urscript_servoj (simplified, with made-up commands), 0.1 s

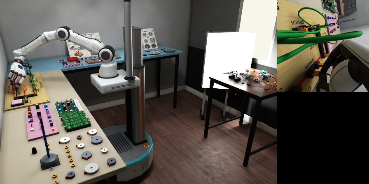R joints 29 57 62 -97 -96 40, 761 -158 907, 58 23 -78, -31 95 5, 0, tips 24 56 154, 26 76 156, 9 62 92, -14 58 81, -31 58 73. Torso joints 529. Base. Camera 620 1661 1516, -41 -82 -39, -89 45 -2
servoj([0.5082, 0.9916, 1.0755, -1.6961, -1.6759, 0.6976])
rq_move(255)
set_thumb([0.024, 0.056, 0.154])
set_index([0.026, 0.076, 0.156])
set_middle([0.009, 0.062, 0.092])
set_ring([-0.014, 0.058, 0.081])
set_little([-0.031, 0.058, 0.073])
set_torso([0.529])
set_base([0.000, 0.000, 0.0000])

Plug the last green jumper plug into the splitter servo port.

servoj([0.5092, 0.9988, 1.0733, -1.6969, -1.6747, 0.6933])
set_thumb([0.027, 0.073, 0.145])
set_index([0.030, 0.060, 0.147])
set_middle([0.009, 0.064, 0.089])
set_ring([-0.015, 0.060, 0.081])
set_little([-0.030, 0.058, 0.073])
set_base([0.000, 0.000, -0.0001])
